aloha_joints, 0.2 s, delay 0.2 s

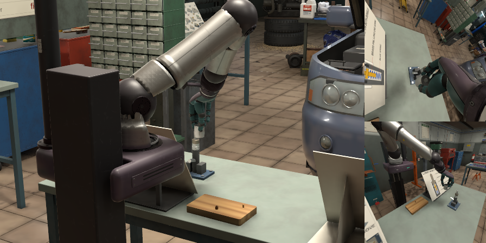R joints 24 58 52 94 -33 21 -30, 578 198 1052, 0 1 -100, 51 86 0, 26, tips 15 25 124, 22 64 126, 4 67 125, -13 59 122, -28 61 109. Torso joints 853. Base. Camera -969 -989 1619, 75 61 -27, 63 -78 -2
[0.424, 1.019, 0.913, 1.632, -0.568, 0.370, -0.521, 0.27, 0.015, 0.025, 0.124, 0.022, 0.064, 0.126, 0.004, 0.067, 0.125, -0.013, 0.059, 0.122, -0.028, 0.061, 0.109, 0.853, 0.000, 0.000, 0.000]

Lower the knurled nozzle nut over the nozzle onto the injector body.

[0.230, 1.157, 0.940, 1.277, -0.563, 0.567, -0.596, 0.11, 0.016, 0.038, 0.121, 0.021, 0.056, 0.124, 0.004, 0.063, 0.123, -0.013, 0.059, 0.122, -0.028, 0.061, 0.109, 0.853, 0.000, 0.000, 0.000]
